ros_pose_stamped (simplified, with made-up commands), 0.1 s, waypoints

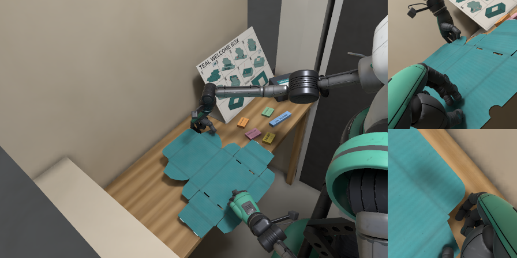R 618 -71 47, -36 -1 -93, 93 4 -36, 29, tips 16 17 107, 16 77 107, 6 44 74, -10 40 66, -21 39 60. L 350 134 11, 45 -28 -85, -73 43 -53, 11, tips 15 -34 124, 24 -61 126, 6 -60 125, -10 -40 66, -21 -39 60. Base. Camera 108 590 910, 47 -54 -70, -82 -55 -13
right_pose: {position: {x: 0.6178, y: -0.0711, z: 0.0466}, orientation: {x: -0.682, y: -0.709, z: 0.129, w: 0.128}}
right_gripper: {position: 0.0286}
right_thumb: {thumb_x: 0.0160, thumb_y: 0.0168, thumb_z: 0.1069}
right_index: {index_x: 0.0161, index_y: 0.0770, index_z: 0.1074}
right_middle: {middle_x: 0.0061, middle_y: 0.0437, middle_z: 0.0742}
right_ring: {ring_x: -0.0101, ring_y: 0.0402, ring_z: 0.0661}
right_little: {little_x: -0.0215, little_y: 0.0393, little_z: 0.0598}
left_pose: {position: {x: 0.3501, y: 0.1342, z: 0.0114}, orientation: {x: -0.477, y: 0.835, z: -0.242, w: 0.132}}
left_gripper: {position: 0.0114}
left_thumb: {thumb_x: 0.0152, thumb_y: -0.0340, thumb_z: 0.1242}
left_index: {index_x: 0.0235, index_y: -0.0605, index_z: 0.1256}
left_middle: {middle_x: 0.0065, middle_y: -0.0602, middle_z: 0.1251}
left_ring: {ring_x: -0.0100, ring_y: -0.0401, ring_z: 0.0657}
left_little: {little_x: -0.0214, little_y: -0.0392, little_z: 0.0600}
base: {forward: 0.0000, left: 0.0000, turn_left: 0.000}

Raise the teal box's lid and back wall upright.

right_pose: {position: {x: 0.6076, y: -0.0690, z: 0.0271}, orientation: {x: -0.685, y: -0.707, z: 0.125, w: 0.123}}
right_gripper: {position: 0.0284}
right_thumb: {thumb_x: 0.0156, thumb_y: 0.0167, thumb_z: 0.1075}
right_index: {index_x: 0.0156, index_y: 0.0766, index_z: 0.1088}
right_middle: {middle_x: 0.0069, middle_y: 0.0437, middle_z: 0.0744}
right_ring: {ring_x: -0.0105, ring_y: 0.0403, ring_z: 0.0658}
right_little: {little_x: -0.0211, little_y: 0.0387, little_z: 0.0591}
left_pose: {position: {x: 0.3503, y: 0.1342, z: 0.0104}, orientation: {x: -0.477, y: 0.835, z: -0.242, w: 0.132}}
left_gripper: {position: 0.0135}
left_thumb: {thumb_x: 0.0152, thumb_y: -0.0312, thumb_z: 0.1249}
left_index: {index_x: 0.0235, index_y: -0.0604, index_z: 0.1247}
left_middle: {middle_x: 0.0065, middle_y: -0.0597, middle_z: 0.1255}
left_ring: {ring_x: -0.0100, ring_y: -0.0402, ring_z: 0.0656}
left_little: {little_x: -0.0214, little_y: -0.0392, little_z: 0.0599}
base: {forward: 0.0002, left: 0.0004, turn_left: 0.000}
